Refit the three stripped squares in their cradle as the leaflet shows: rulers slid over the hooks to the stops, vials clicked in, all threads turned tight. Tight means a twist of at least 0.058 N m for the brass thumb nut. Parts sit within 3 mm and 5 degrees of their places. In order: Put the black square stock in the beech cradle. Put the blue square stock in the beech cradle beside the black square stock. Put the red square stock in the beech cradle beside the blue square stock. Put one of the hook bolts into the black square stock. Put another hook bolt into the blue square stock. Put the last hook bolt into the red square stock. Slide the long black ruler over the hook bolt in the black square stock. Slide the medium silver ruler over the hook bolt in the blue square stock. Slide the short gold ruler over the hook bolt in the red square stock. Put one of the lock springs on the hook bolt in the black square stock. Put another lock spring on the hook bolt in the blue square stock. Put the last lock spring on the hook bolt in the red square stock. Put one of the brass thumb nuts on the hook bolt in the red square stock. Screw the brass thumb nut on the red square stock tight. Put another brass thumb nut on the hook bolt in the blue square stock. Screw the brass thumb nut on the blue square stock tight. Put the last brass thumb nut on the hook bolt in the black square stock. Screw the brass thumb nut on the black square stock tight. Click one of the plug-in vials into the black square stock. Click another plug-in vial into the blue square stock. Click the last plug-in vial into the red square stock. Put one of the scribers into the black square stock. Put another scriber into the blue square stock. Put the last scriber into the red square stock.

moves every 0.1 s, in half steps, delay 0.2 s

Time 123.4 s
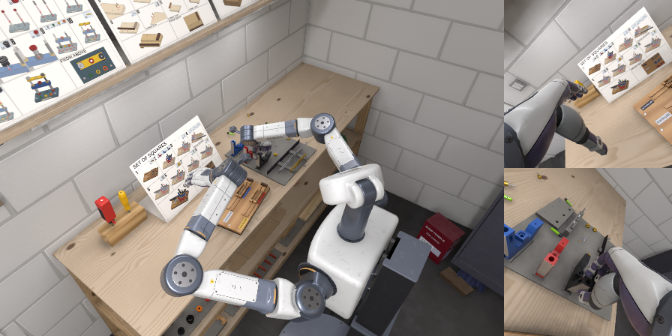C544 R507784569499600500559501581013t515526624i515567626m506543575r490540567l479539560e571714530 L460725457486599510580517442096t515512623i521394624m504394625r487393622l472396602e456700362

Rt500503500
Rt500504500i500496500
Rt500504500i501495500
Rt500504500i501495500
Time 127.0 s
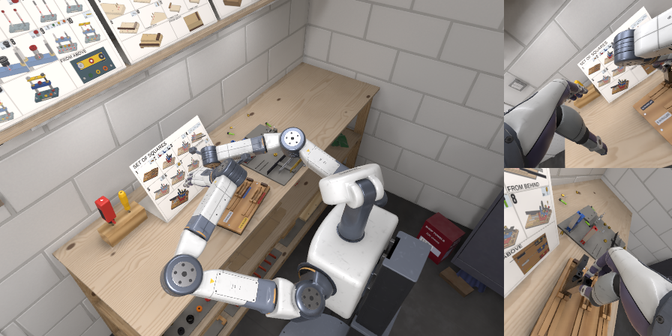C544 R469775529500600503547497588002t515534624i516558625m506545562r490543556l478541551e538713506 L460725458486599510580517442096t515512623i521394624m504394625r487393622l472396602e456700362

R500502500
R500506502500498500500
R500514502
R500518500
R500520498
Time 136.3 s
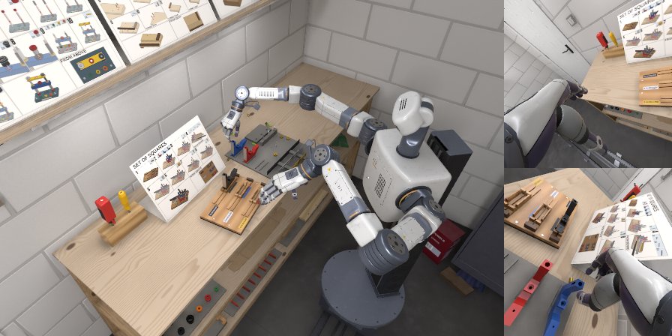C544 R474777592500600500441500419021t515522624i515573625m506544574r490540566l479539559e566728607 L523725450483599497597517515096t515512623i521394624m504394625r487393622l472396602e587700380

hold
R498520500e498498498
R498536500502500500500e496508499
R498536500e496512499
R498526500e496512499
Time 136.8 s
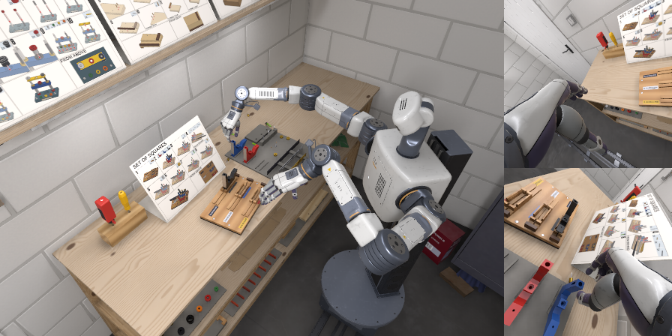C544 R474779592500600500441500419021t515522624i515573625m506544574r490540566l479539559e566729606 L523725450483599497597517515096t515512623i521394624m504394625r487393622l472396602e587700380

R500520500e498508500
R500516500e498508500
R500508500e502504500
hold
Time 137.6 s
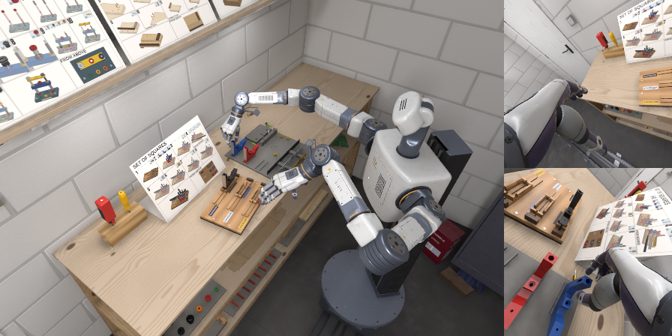C544 R474785592500600501441501419020t515523624i515572625m507544574r490540566l479539559e566731606 L523725450483599497597517515096t515512623i521394624m504394625r487393622l472396602e587701380

Rt500503500i500496500
Rt500503500
Rt500503500i500496500
Rt500503500i500497500
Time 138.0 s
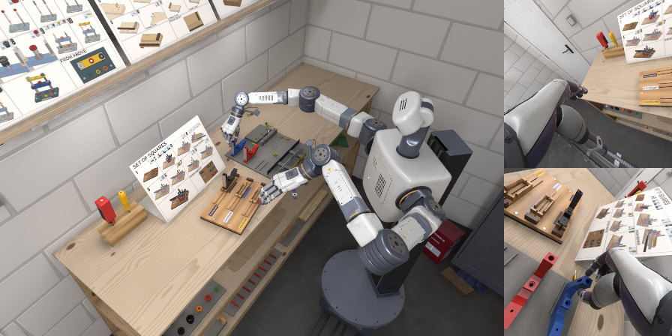C544 R474785592500600501441501419013t515527624i515568625m507544574r490540566l479539559e566731606 L523725450483599497597517515096t515512623i521394624m504394625r487393622l472396602e587701380

Rt500503500i500496500
Rt500503500
Rt500498500i501496500
Ri501496500
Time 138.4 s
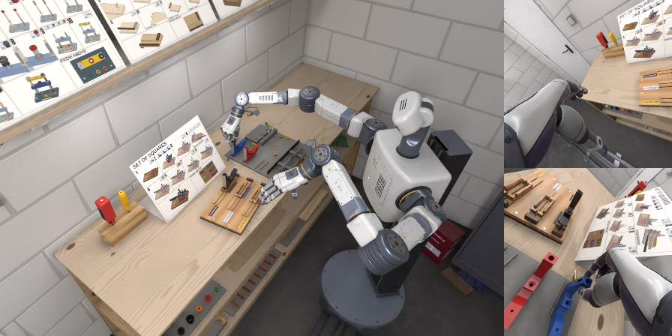C544 R474785592500600501441501419008t515531624i515564625m507544574r490540566l479539559e566731606 L523725450483599497597517515096t515512623i521394624m504394625r487393622l472396602e588701380

hold
Ri500496500
Rt500503499i500498499
Rt501515496i502487495m500500498r500500498l500501499
Rt503528490i505476488m500500497r500500497l501500497
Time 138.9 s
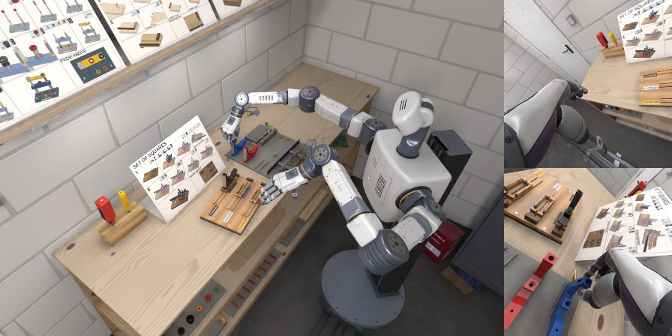C544 R474785592500600501441501419007t515529624i516559625m507544574r490540566l479539559e566731606 L523725450483599497597517515096t515512623i521394624m504394625r487393622l472396602e588701380

Rt504535484i506468482m500500497l501500497
R500492500m500500497r500500497l501501497
R500486500i507468482m500500497r500500497l501500498
R500478500m500500497r500500497l500500498
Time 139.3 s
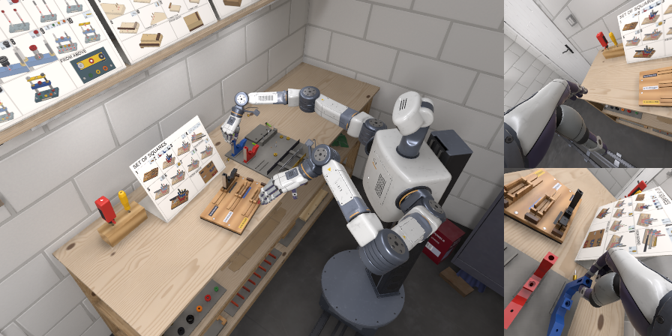C544 R474785592500600501441501419002t515533623i517557624m507544571r490540562l479539556e566731606 L523725451483599497597517515096t515512623i521394624m504394625r487393622l472396602e588701380

R502476500t504533484m500500497r500500497l500500498
R500472500
R500474500m500500497r500501497l500501498
hold
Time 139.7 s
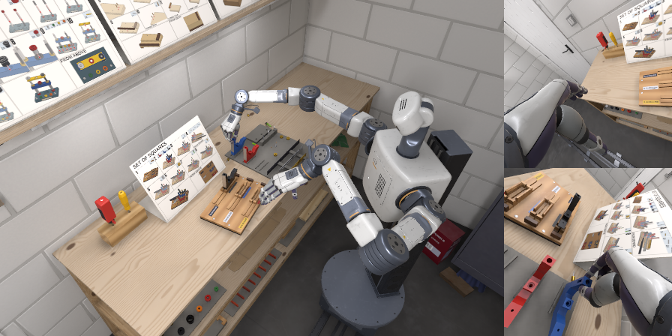C544 R474780592500600501441500419003t515533623i516557624m507544567r490540559l479540553e566729607 L523725450483599497597517515096t515512623i521394624m504394625r487393622l472396602e588701380

R500494498m500500497
Rr499501499l500501499
hold
hold
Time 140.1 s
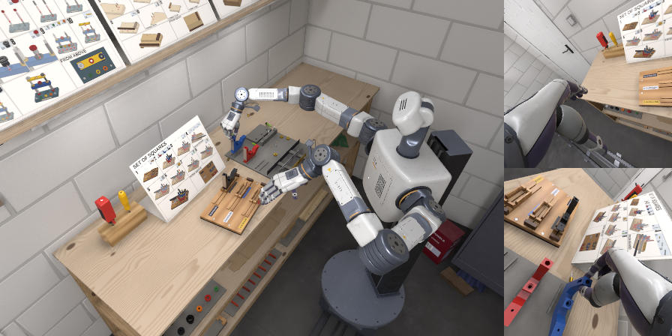C544 R474778592500600501441500419003t515533623i516557624m507544564r490541557l479541552e566728606 L523725450483599497597517515096t515512623i521394624m504394625r487393622l472396602e588701380

R501474494502500502500m500501499r500502499
R503446482505500507500
R510424457511498516500e533462529
R515422432518496524500e545460533
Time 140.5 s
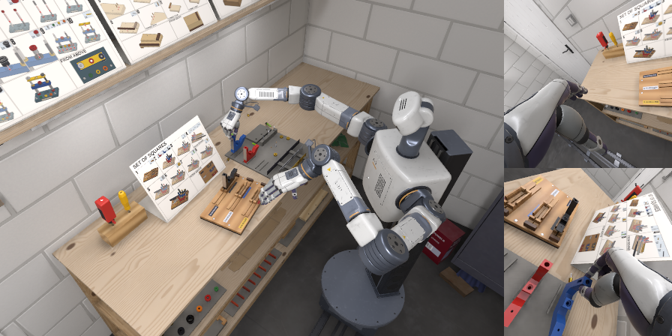C544 R474774591498600502441500419003t515533623i516557624m507545563r490543556l478541551e567727608 L522725451483599497597517515096t515512623i521394624m504394625r487393622l472396602e588701380

R520432408521494528500e539462528
R520448396521494528500
R520464386516494523500
R519474381513494519500
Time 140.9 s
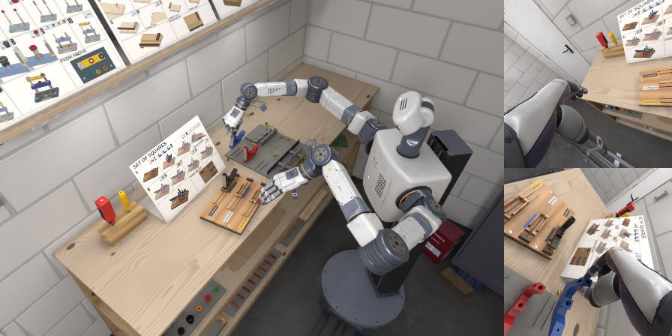C544 R477761576481597514444501417003t515533623i516557624m507545563r490543556l478541551e575720613 L523725450483599497597517515096t515512623i521394624m504394625r487393622l472396602e588701380

R519486379506494509500e481478480
R517496379502494500500e469474468
R516506383496494491500t506534483
R513516387491494482500
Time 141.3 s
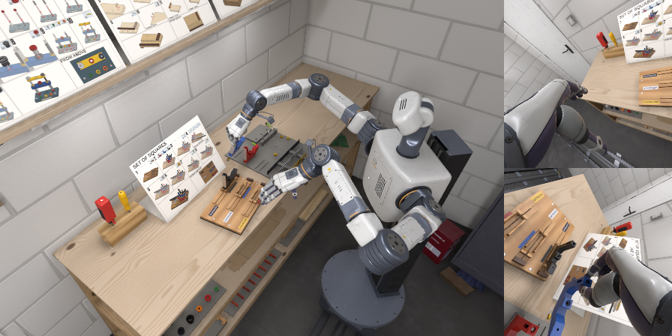C544 R480757553473594519447501415003t515533623i516557624m507545563r490543556l478541551e572715610 L523725451483599497597517515096t515512623i521394624m504394625r487393622l472396602e587700380

R513530390484494475500
R510542396482494468500e448508443
R508556414482496468500
R505564430485496471500
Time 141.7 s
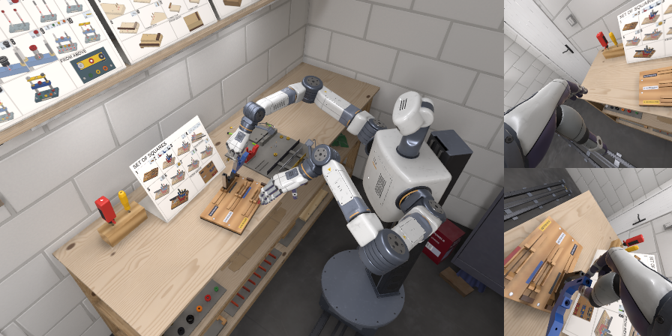C544 R483763531487599510451502413003t516533623i516557624m507545563r490543556l478541551e562715600 L523725450483599497597517515096t515512623i521394624m504394625r487393622l472396602e587700380

R504562458489498482500
R502548480494498491500
R501526496
hold
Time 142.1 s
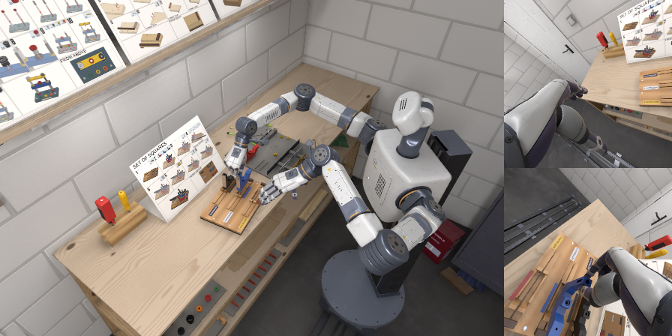C544 R484774521501600502452502412003t516533623i516557624m507545563r490543556l478541551e556721593 L522725450483599497597517515096t515512623i521394624m504394625r487393622l472396602e587700380

R500500500
hold
hold
R502504502500498500500
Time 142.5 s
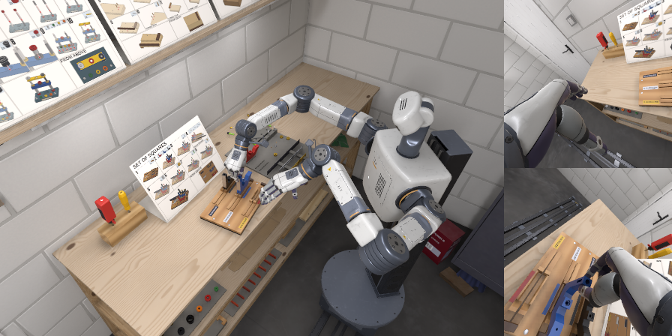C544 R484776521501600502453502412003t516533623i516557624m507545563r490543556l478541551e556722593 L523725450483599497597517515096t515512623i521394624m504394625r487393622l472396602e588700380

R503508505500494500500
R501514504
R500518502
R500520500
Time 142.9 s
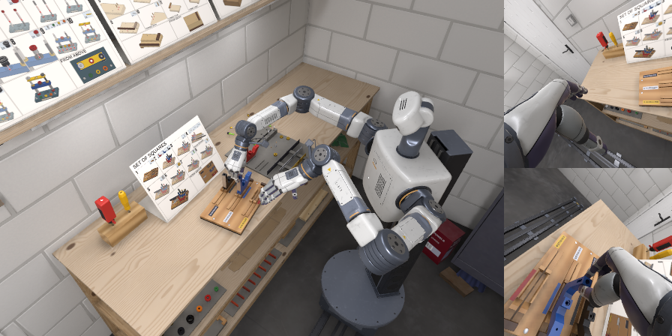C544 R484777521501600501455502411003t516533623i516557624m507545563r490543556l478541551e556723594 L523725450483599497597517515096t515512623i521394624m504394625r487393622l472396602e587701380

R500516498502500500500
hold
hold
hold
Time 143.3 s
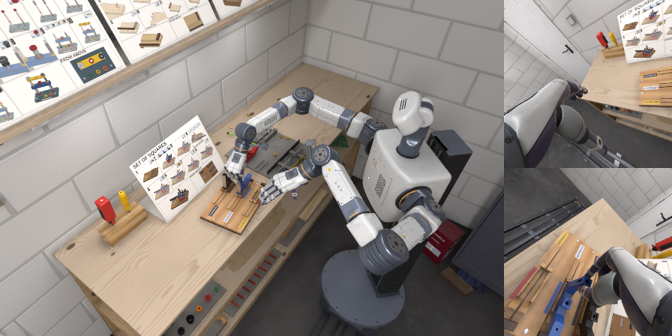C544 R484780521501600502455502411003t516533623i516557624m507545563r490543556l478541551e556724593 L523725450483599497597517515096t515512623i521394624m504394625r487393622l472396602e587700380

R500502500t502518494i503483493
Rt500499500i500499500
Rt500498500i500502500
Rt500496500i500504500
Rt500491500i499510500m500500502r500499502l500499502
Rt500491501i499512501m500497504r500496504l501497503
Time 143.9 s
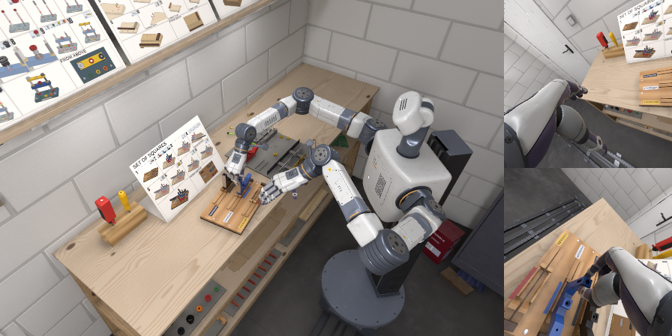C544 R484780521501600502455502411007t515531624i516560624m507545562r490543556l478541551e556724593 L523725450483599497597517515096t515512623i521394624m504394625r487393622l472396602e587701380

Rt500494501i500507501m500499504r500499505l501498505
Ri500503500m499500506r500499503
R500494500m499500506r500501504l500499503
R500488500t500501500m500500506l500500502
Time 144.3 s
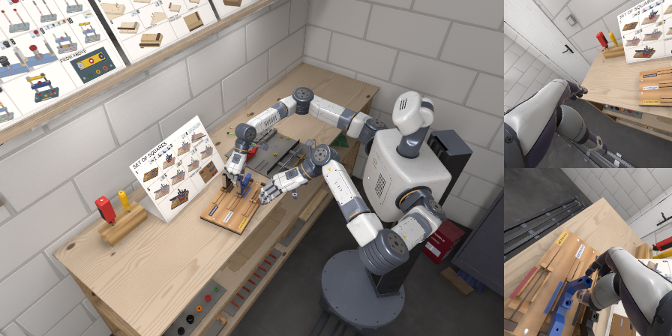C544 R484781521501600502455503411020t515522624i515571625m507544567r490541560l479539555e556724593 L523725450483599497597517515096t515512623i521394624m504394625r487393622l472396602e587701380

R500472500m500500502r500500503e500482498
R500456500m500500502l501500501e502476498
R500454500r500500502l500500502e502476498
Rr500499501
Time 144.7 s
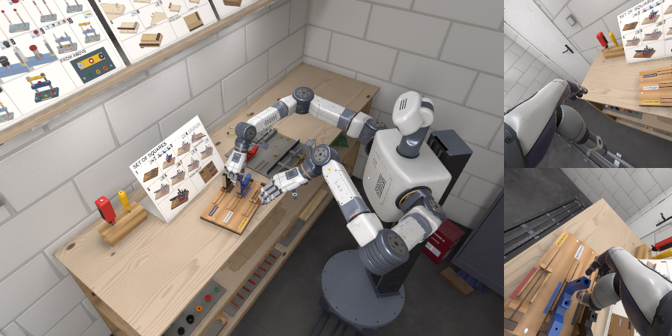C544 R484777521501600502455503411020t515522624i515572625m506544573r490541564l479539558e556721593 L523725451483599497597517515096t515512623i521394624m504394625r487393622l472396602e587700380

R500492500m500500501r500499501
hold
hold
R503488519500502500500t500499500i500501501
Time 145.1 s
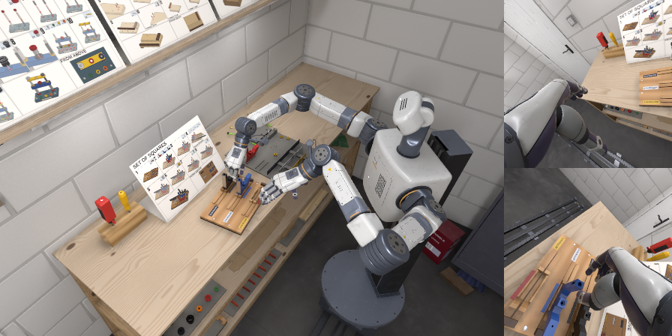C544 R484772521501600502455502411020t515523624i515572625m506543574r490540566l478539560e556720593 L523725450483599497597517515096t515512623i521394624m504394625r487393622l472396602e587700380

R504478542500504500500
R508476575498506500500
R510486598498506500500
R511494612498508500500e548506558
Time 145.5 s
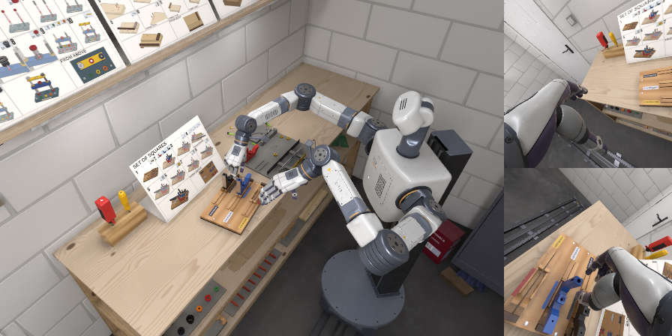C544 R485770526501600502453502412021t515522624i515573626m506543574r490540566l478539560e559720598 L523725450483599497597517515096t515512623i521394624m504394625r487393622l472396602e588700380

R511500612500508500500e551506554
R510504610500508500500e551510551
R510510608500508500500e548518546
R510514610500510500500e547516542
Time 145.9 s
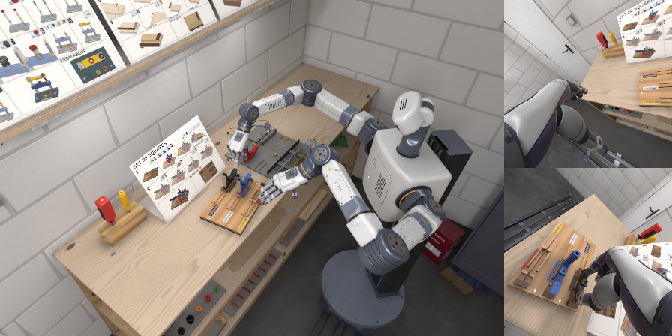C544 R487769547501600501449501414021t515522624i515573626m506543574r490540566l478539560e569722609 L523725451483599497597517515096t515512623i521394624m504394625r487393622l472396602e588701380

R512518610500510500500e544512537
R510520606500508500500
R509524593500506502500
R506528566
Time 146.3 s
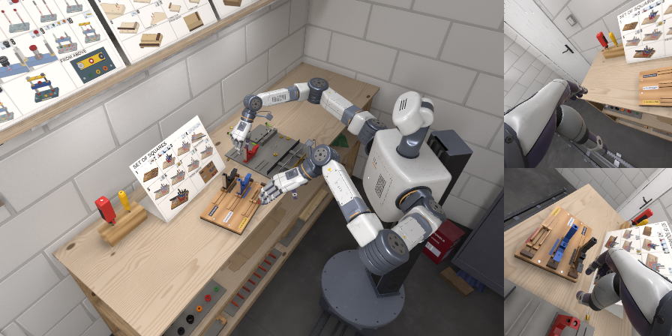C544 R489771568500600501444501417021t515522624i515573626m506543574r490540566l478539560e578724616 L523725451483599497597517515096t515512623i521394624m504394625r487393622l472396602e588701380

R504526542500504500500
R501518518
hold
hold
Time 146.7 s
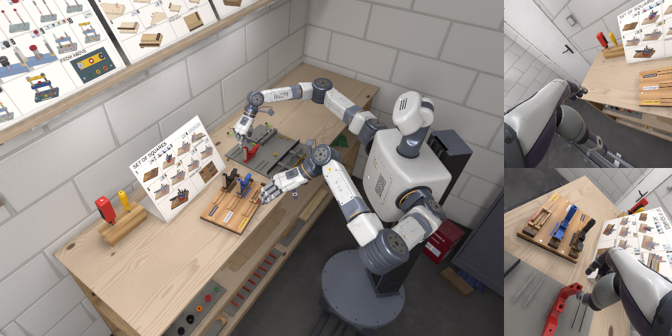C544 R490776580500600500441500419021t515522624i515573626m506543574r490540566l478539560e581727619 L523725451483599497597517515096t515512623i521394624m504394625r487393622l472396602e588701380

hold
hold
R502518500
R502534498500498500500
R502536500
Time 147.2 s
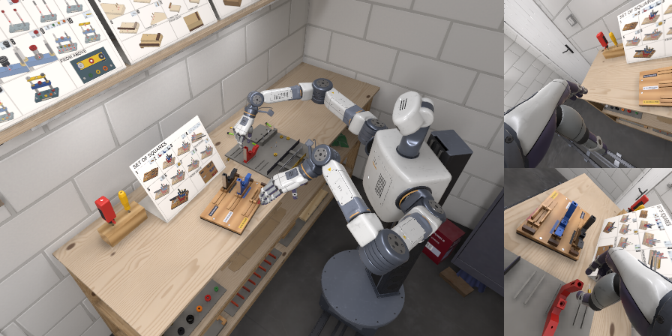C544 R490777580500600500441500419021t515522624i515573626m506543574r490540566l478539560e581727619 L523725450483599497597517515096t515512623i521394624m504394625r487393622l472396602e588701380

R500524500
R500518500
R500516498
hold
